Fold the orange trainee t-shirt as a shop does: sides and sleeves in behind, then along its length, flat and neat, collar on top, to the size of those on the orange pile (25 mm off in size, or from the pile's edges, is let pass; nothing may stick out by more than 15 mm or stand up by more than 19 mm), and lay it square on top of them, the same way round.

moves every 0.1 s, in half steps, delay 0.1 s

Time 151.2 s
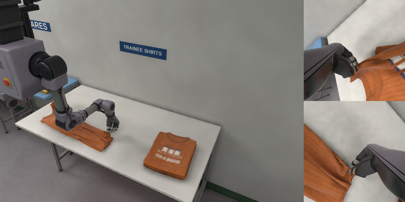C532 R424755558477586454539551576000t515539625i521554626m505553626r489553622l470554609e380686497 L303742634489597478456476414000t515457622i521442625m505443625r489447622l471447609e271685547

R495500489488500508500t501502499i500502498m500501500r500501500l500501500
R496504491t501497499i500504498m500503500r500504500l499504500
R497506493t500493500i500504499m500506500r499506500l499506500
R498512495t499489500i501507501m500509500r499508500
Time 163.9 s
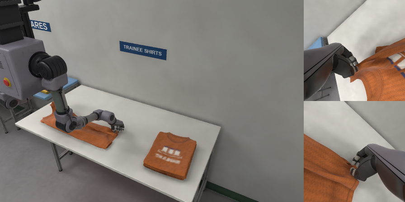C532 R434768572497600493546508589009t516538622i522561623m505563624r488561622l469562610e382687493 L303742634489597479456476414000t515457622i521442625m505443625r489447622l471447609e271685547

Rt499494502i500503502
Rt500494502r500501500l500501500
Rt500494502i500504502m500501501r500502500l499503500
R498506496m500502501l500502500
Rt500504499i500501500m500499500r500498500l500498500
R498504496t501512496i500496499m500497499r500497500
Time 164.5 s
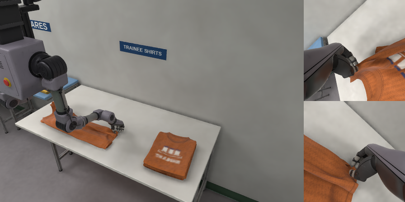C532 R434767572496600493546508589014t516534623i522561624m505563625r488563622l468564610e382687493 L303742634489597478456476414000t515457622i521442625m505443625r489447622l471447609e271685547

Rt501515495i500495498
Rt502520492i499490497m500495498
R499504498t502518491i499490496m500495498r500499500l500499500
Rt502517492i499490497r500499500
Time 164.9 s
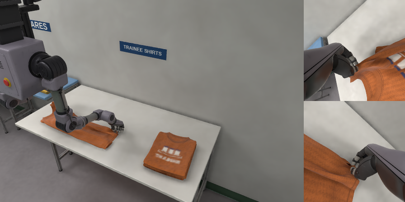C532 R434768572496600493546508589001t516544620i522559623m505561624r488559622l469561610e382687493 L303742634489597478456476414000t515457622i521442625m505443625r489447622l471447609e271685547

Rt502516493r500498500l500498500
Rt502514494i499491497m500495499
R499506498t502516493i499490497m500494499l500498500
Rt502518491i499488496m500493498r500499500
Rt502519491m500493498r500499500l500499500
R499504498t503520491i499488496l500499500
Rr500499500
Ri499487495m500492497r500499500l500499500
Rt503521490r500498500l500499500
Ri499486495l500499500
hold
